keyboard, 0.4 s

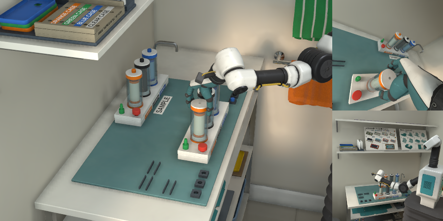R 101 904 1532, 1 100 0, -65 1 76, 62, tips 14 8 125, 24 85 126, 6 86 125, -10 41 61, -21 40 55. Base. Camera 1889, 0 51 86, 100 1 0

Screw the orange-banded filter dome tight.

> q43 x1 ring 0 -2 2 little 0 -1 3
